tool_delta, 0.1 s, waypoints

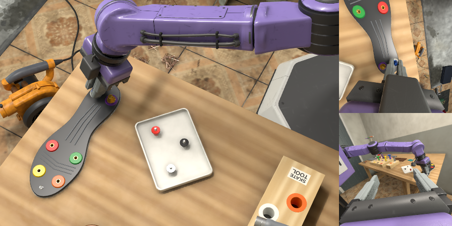R -18 762 903, 20 7 -98, -98 0 -21, 94. L -176 945 590, -33 94 0, -56 -19 81, 11. Camera 1738, -3 87 49, 100 3 0

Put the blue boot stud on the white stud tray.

R500500500 L497498509500499501489
